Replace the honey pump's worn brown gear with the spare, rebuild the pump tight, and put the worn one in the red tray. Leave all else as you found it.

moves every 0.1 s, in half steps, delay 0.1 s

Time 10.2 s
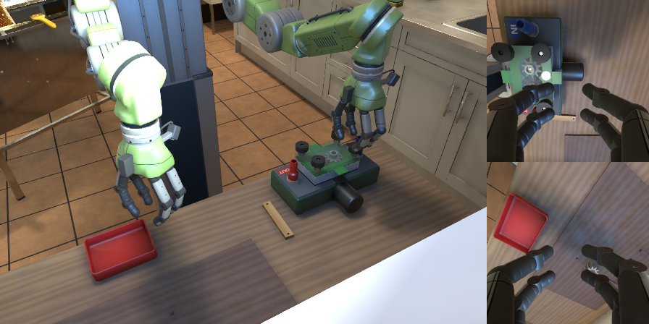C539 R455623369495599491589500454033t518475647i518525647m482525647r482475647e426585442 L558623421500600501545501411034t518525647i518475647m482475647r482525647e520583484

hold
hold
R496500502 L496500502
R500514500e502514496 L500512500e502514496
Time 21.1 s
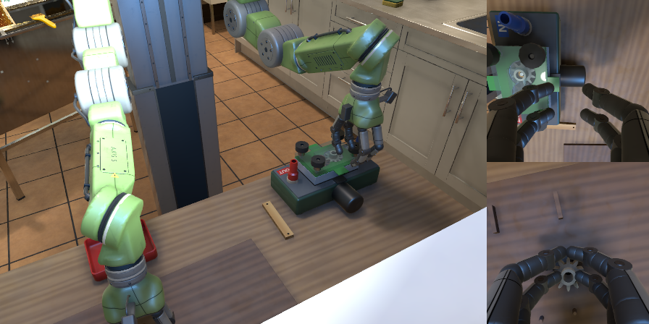C539 R455659322511593464404500472004t518489645i518509644m482516647r482484647e427588418 L558633421500600500545500411034t518525647i518475647m482475647r482525647e520593485

R481474540500526500500t500498501
R475480548500534500500
R474486550500536500500m500497499r500503499
R474490550500536500500e495510542
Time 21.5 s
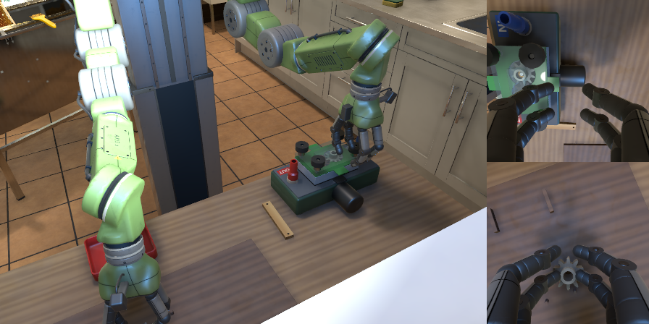C539 R450654329503593462400500492013t518485646i518514646m482517647r482483648e425592428 L558633421500600500545500411034t518525647i518475647m482475647r482525647e520593485

R474490550500536502500r500504499
R473490548500538502500m500496499
R472492550500538500500
R472490550500536500500m500496498r500504498
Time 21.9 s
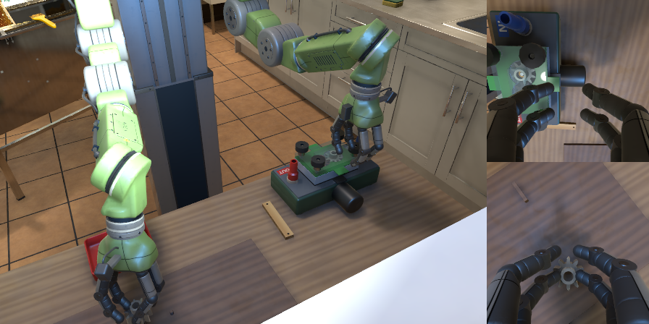C539 R444652340493592463402500519013t518485646i518514646m482517647r482484647e423594438 L558633421500600500545500411034t518525647i518475647m482475647r482525647e520592485

R474492550502536500500m500496498
R474492550502536500500m500495498
R474492550500538502500r500504498
R471490548500538502500r500505498
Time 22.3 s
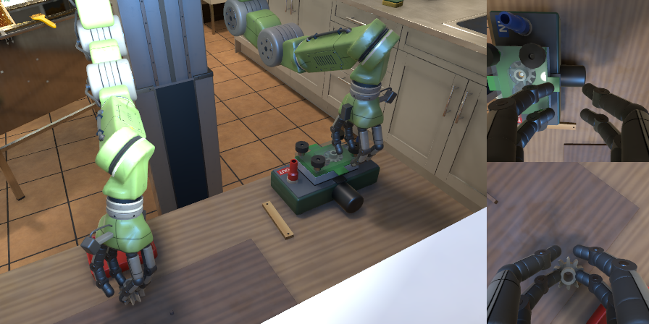C539 R438650350484593466410501545013t518485646i518514646m482516647r482484647e422596445 L558633421500600500545500411034t518525647i518475647m482475647r482525647e520592485

R471490548502536500500
R473492548502536500500m500494498
R474492550500538502500
R472490550500538502500r500505499
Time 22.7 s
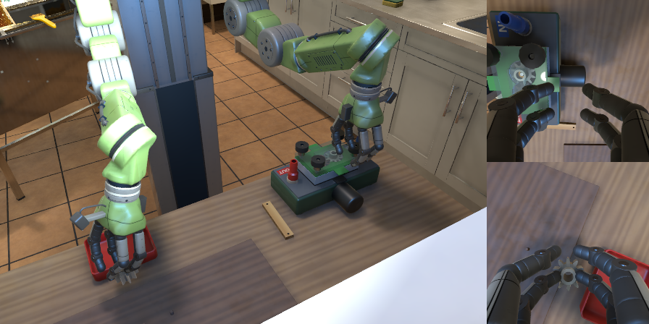C539 R432649361475593472426501567013t518485646i518514646m482516647r482484646e420596451 L558633421500600500545500411034t518525647i518475647m482475647r482525647e520592485

R471490548502536500500
R471492548502536500500r500506499
R471492548502536500500m500494498
R471492548500536500500m500493498
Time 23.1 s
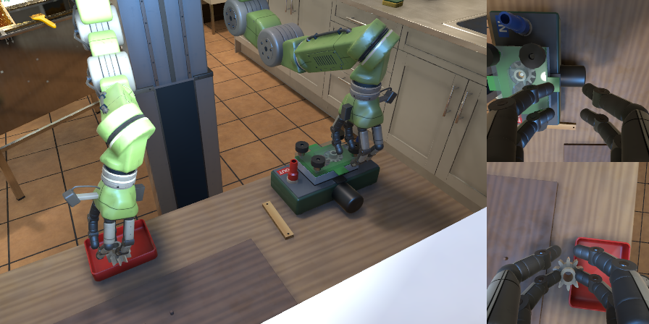C539 R426647371468593480447501585013t518485646i518514646m482516647r482484647e418596457 L558633421500600500545500411034t518525647i518475647m482475647r482525647e520592485

R473492546500536502500
R477494540502530502500
R484494529502522500500r500507497
R491496517500512500500m500493498
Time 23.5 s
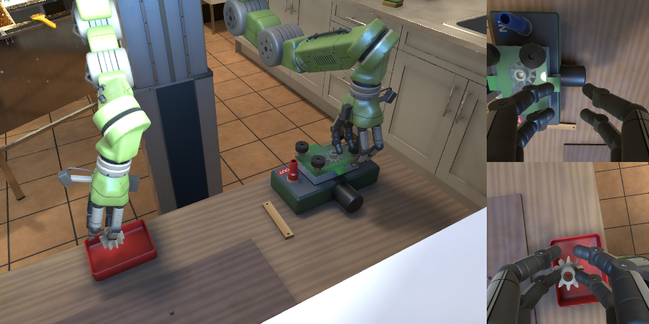C539 R421645380464593488468500595013t518485646i518514646m482516647r482484647e416595460 L558633421500600500545500411034t518525647i518475647m482475647r482525647e520592485

hold
hold
R498500502502500500500
Rm500492497
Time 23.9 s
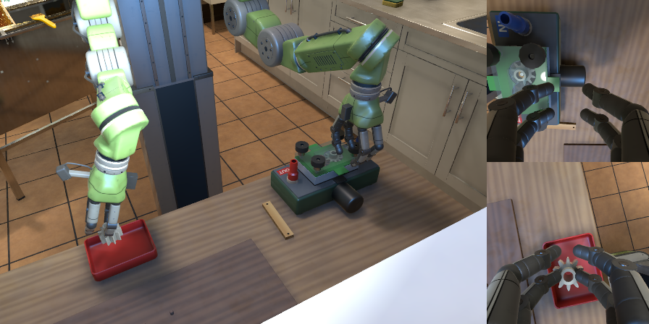C539 R420645381464593489472500596013t518485646i518514646m482516647r482484647e416595460 L558633421500600500545500411034t518525647i518475647m482475647r482525647e520592485

hold
Rr500507497 B500501500
B499506500
R500498502m500492497 B498517500
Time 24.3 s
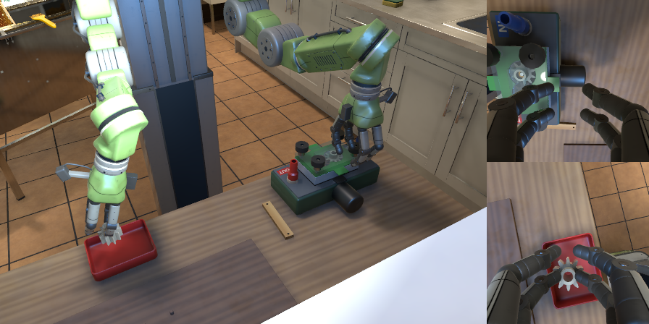C539 R420645381464593490472500596013t518485646i518514646m482516647r482484647e417595461 L558633421500600500545500411034t518525647i518475647m482475647r482525647e521592485

Rr500508498 B497529500
B496540500
Rm500491497 B494549501
B493554501
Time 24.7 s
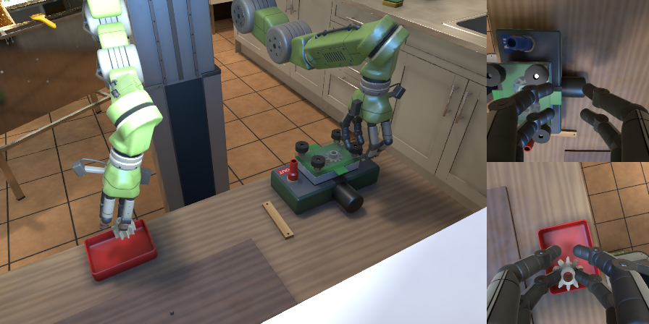C539 R431645389464593490472500596013t518485646i518514646m482515647r482484647e430595470 L569633428500600501545500411034t518525647i518475647m482475647r482525647e534593494

Rr500509497 B493557501
B493557500
B493554500
B494548500
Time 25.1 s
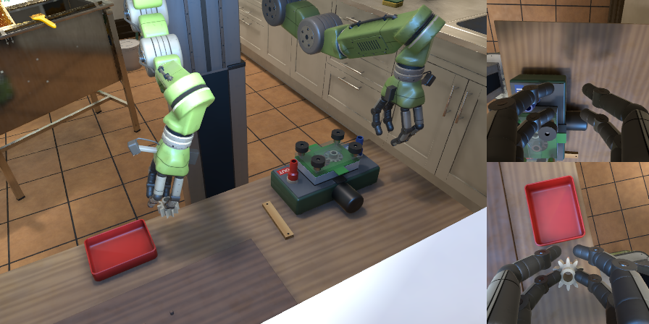C539 R453645403464593489471500596013t518485646i518514646m482515647r482484647e451595483 L591633443500600500545500411034t518525647i518475647m482475647r482525647e555592508

B495541501
B496532501
Rr500510496 B498520500
B499508500
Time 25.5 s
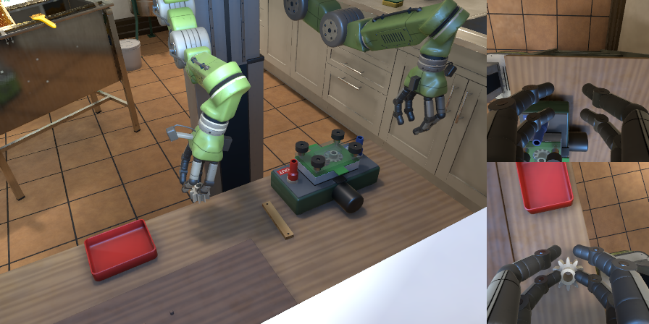C539 R468645413464592489471500596013t518485646i518514646m482515647r482484647e463595491 L605633453499600500545500411034t518525647i518475647m482475647r482525647e567592516

hold
Rr500510497
hold
hold
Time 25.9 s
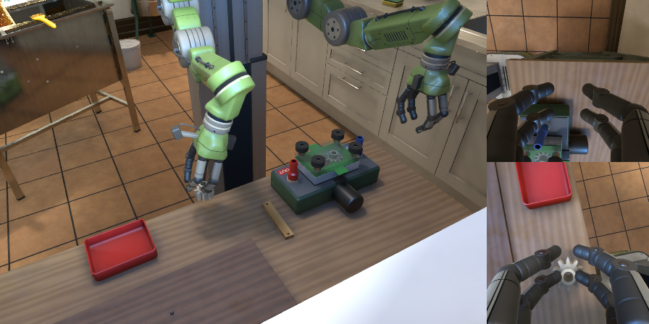C539 R467645412464593490471500596013t518485646i518514646m482516647r482485647e463595491 L604633452500600500545500411034t518525647i518475647m482475647r482525647e567592516

Rm500490497
hold
hold
hold
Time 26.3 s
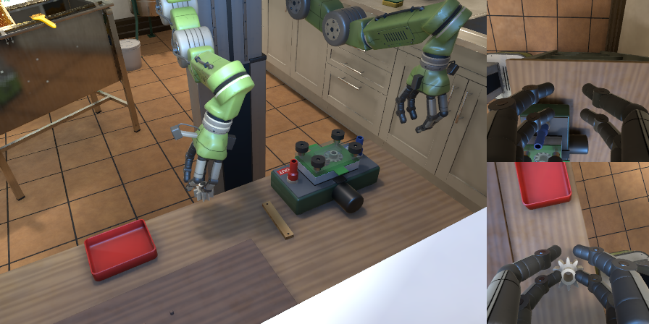C539 R468645413464593489471500596013t518485646i518514646m482516647r482485647e463595491 L605633453500600500545500411034t518525647i518475647m482475647r482525647e567593516

Rr500510496
hold
R498504502 L494496500500504500500
R500512504r500510496 L486494499500510500500
